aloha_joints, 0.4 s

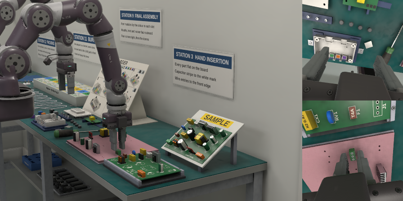R joints 5 33 37 96 0 14 84, 407 -222 31, 0 0 -100, -100 0 0, 21. L joints 16 28 12 110 0 30 -16, 418 291 154, 0 0 -100, 0 -100 0, 94. Torso joints 764. Base. Camera -356 -1762 555, 49 84 -21, 86 -51 -1
[0.278, 0.494, 0.204, 1.913, 0.000, 0.530, -0.278, 1.00, 0.096, 0.581, 0.644, 1.676, -0.001, 0.238, 1.473, 0.22, 0.764, 0.000, 0.000, 0.000]

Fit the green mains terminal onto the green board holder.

[0.278, 0.493, 0.205, 1.914, 0.001, 0.529, -0.279, 1.00, 0.096, 0.616, 0.654, 1.654, -0.001, 0.215, 1.472, 0.22, 0.764, 0.000, 0.000, 0.000]
